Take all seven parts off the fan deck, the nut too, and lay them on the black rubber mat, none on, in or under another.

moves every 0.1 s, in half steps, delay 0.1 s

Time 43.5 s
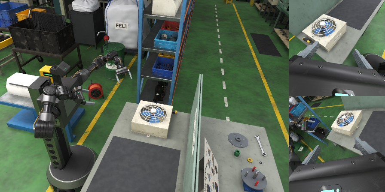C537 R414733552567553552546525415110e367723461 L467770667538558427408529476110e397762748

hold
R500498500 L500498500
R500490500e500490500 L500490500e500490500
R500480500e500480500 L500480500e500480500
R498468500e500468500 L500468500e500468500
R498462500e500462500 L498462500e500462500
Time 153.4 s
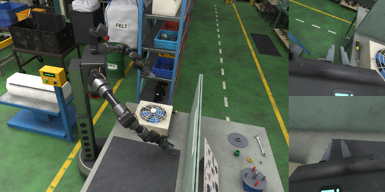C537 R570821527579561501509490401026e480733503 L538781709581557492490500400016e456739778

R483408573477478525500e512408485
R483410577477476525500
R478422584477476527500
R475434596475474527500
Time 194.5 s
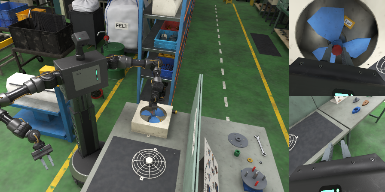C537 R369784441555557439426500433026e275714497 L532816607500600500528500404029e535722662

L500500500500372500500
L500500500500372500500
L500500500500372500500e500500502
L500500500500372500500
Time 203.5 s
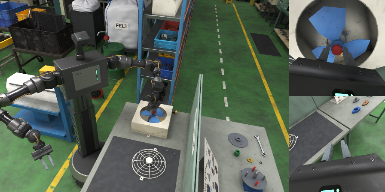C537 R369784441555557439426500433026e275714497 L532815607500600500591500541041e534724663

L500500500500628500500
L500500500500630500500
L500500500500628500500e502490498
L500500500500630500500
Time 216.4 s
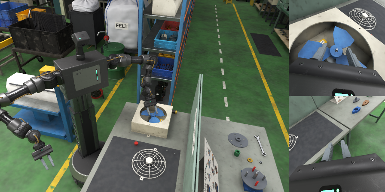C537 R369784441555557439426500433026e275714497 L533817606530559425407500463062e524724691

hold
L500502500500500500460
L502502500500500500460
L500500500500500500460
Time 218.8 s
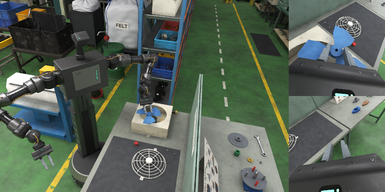C537 R369784441555557439426500433026e275714497 L519797581523559423404500472041e527723685

L442498396500512500500e533536395
L442498398500512500500
L442498398500512500500
L442498398500510500500
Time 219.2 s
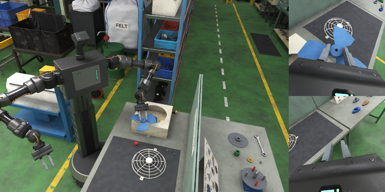C537 R369784441555557439426500433026e275714497 L507797560516559421402500480041e533730664

L442498396500510500500
L442500398500512500500e504512378
L442498398500512500500
L442498398500512500500
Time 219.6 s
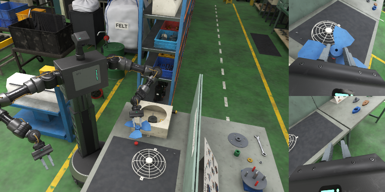C537 R369784441555557439426500433026e275715497 L494797537510559420401500488041e533733640

L442498398500512500500
L443498401500512500500
L441500400500510500500e469496386
L443502401500510500500e465494391
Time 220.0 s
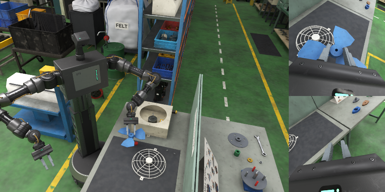C537 R369784441555557439426500433026e275714497 L484797519504559420400500495041e529735617

L443508401502512500500e457504400
L445518403500512500500e452516412
L445530405500512500500
L446546411500512500500
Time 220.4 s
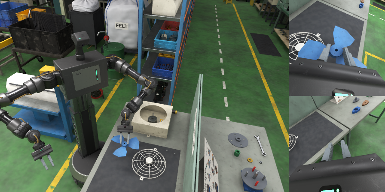C537 R369784441555557439426500433026e275714497 L472801499497560420400500503041e519737598

L451558418500512500500
L455572424498512500500
L458578427498512500500
L460584433498510500500
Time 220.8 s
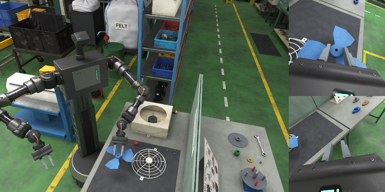C537 R369784441555557439426500433026e275714497 L463814482490560420401500512041e504745585

L465584439498510500500
L476584461
L488578480498504500500
L496562496
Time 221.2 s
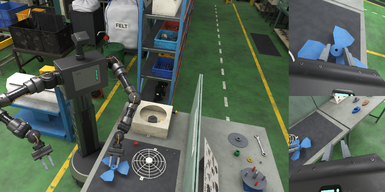C537 R369784441555557439426500433026e275714497 L457833472486559420401500517041e488756578

L502540502
L504520504
L502510504
hold
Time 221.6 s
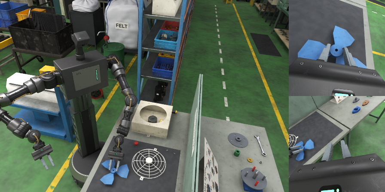C537 R369784441555557439426500433026e275714497 L457836473486559420401500517041e484759578

hold
hold
L502500500500500500522
hold
hold
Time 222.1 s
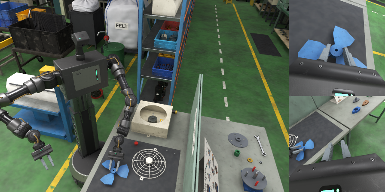C537 R369784441555557439426500433026e275714497 L457836473486559420401500517058e484760578

hold
hold
hold
L501478506500500500540
L504456517500498500540
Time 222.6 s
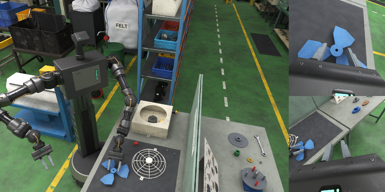C537 R369784441555557439426500433026e275714497 L457836473486559420401500517063e485759578

L520440539502496500540
L533442564506494501531
L545444580508492503500e595452552
L550452590508490503500e589454561
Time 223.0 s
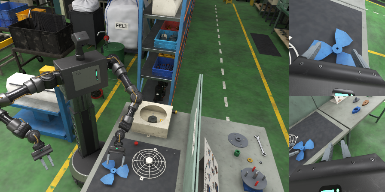C537 R369784441555557439426500433026e275714497 L462825482489560421401500514106e502751585

L553458595508490501500
L553460595510490501500
L553460595510490501500
L553460595510490503500
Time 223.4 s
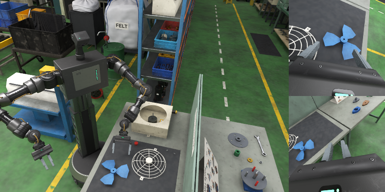C537 R369784441555557439426500433026e275714497 L472816501494565424400498506106e517742599

L555460597510488503500
L555460597508488501500
L555464597508488501500e547452578
L555468599510488501500
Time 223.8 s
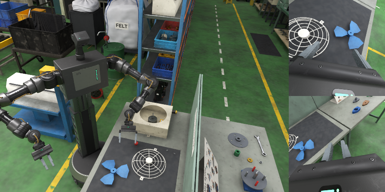C537 R369784441555557439426500433026e275714497 L483808520499569428400497498106e528734615

L557474599510488501500
L556480601508488501500
L558488602508488501500
L558494604508488501500
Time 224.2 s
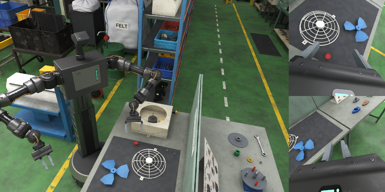C537 R369784441555557439426500433026e275714497 L494803540505573432401497490106e534727634

L558500604508488501500
L558504606508488501500e503476609
L558506604508488501500e496474604
L556506601508488501500
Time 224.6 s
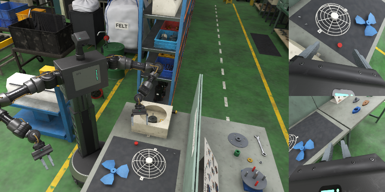C537 R369784441555557439426500433026e275714497 L506803561510576436402497481106e535723656

L556506601508488501500
L556506603508488501500
L558506604508488499500
L558506604506488499500
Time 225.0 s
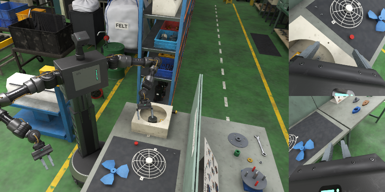C537 R369784441555557439426500433026e275714497 L518804581515580441404498473106e531719677

L556504601506488499500
L555508599506488501500
L547530582506490501500
L536554557506492501500
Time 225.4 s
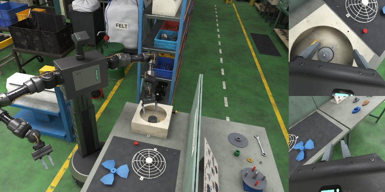C537 R369784441555557439426500433026e275714497 L529805601519582446406499465106e524715694

L521574527
L512584503
L505590493e525538445
L503586492
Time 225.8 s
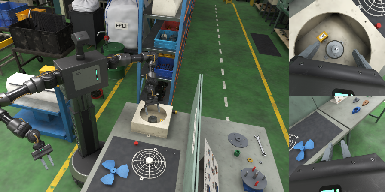C537 R369784441555557439426500433026e275714497 L533820606520583448407499463106e526720687

L501568494
L498550498
L500526500
hold
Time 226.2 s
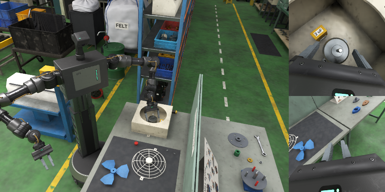C537 R369784441555557439426500433026e275714497 L533834605520583448407500463106e529726680

hold
L498498500
hold
L500500500500500500460
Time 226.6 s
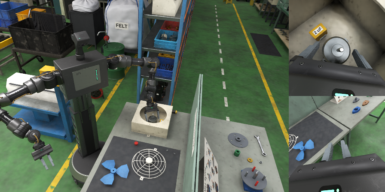C537 R369784441555557439426500433026e275714497 L533834605521583448407500463106e528726680

L500500500500500500460
L500500500500500500460
L500500500500500500460
L500500500500500500460
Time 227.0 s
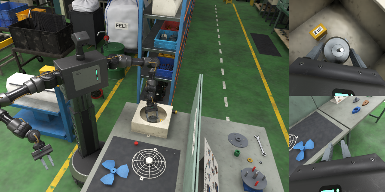C537 R369784441555557439426500433026e275714497 L533834605521583448407500463083e528726680

L500500500500500500490
L500500500500500500490
L500500500500500500490
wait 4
L500474500
L500444500
L500408498
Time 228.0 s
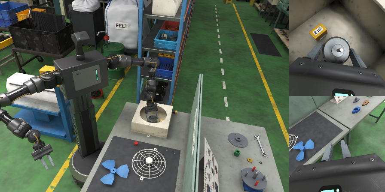C537 R369784441555557439426500433026e275714497 L533832605520583449407500463083e528724683

L498388498
L495372495
L489374489498502498500
L476398463498508500500
